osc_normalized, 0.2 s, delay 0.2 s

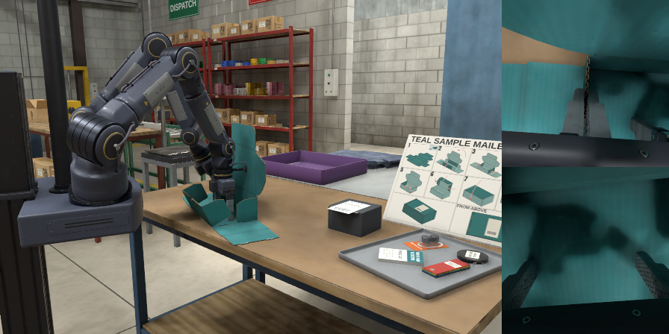R 451 17 15, 0 0 -100, 2 -100 0, 109. L 481 156 69, 42 0 -91, 2 -100 1, 3. Base. Camera 22 -1326 443, 36 91 -19, 93 -37 -2

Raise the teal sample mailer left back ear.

[0.000, 0.000, 0.000, 0.000, 0.000, 0.000, -0.99, -0.002, 0.001, -0.003, 0.000, 0.000, 0.000, 0.94, 0.000, 0.000, 0.000]
